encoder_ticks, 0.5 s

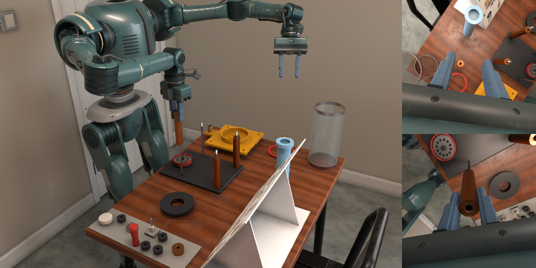R joints 87 34 -97 125 -97 85 17, 328 -87 262, 0 0 -100, 97 -25 0, 25. L joints 95 35 -91 63 -68 71 -42, 627 167 381, 19 -46 -87, -93 -38 0, 41. Torso joints 492. Base. Camera 1029 -1023 818, -48 74 -47, 85 53 -4
3038,2435,946,3475,943,3011,2236,25,3129,2441,1018,2766,1274,2857,1572,41,492,0,0,2048

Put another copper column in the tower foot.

2930,2417,866,3414,796,2936,2226,13,3129,2442,1018,2766,1274,2857,1572,41,492,0,0,2048
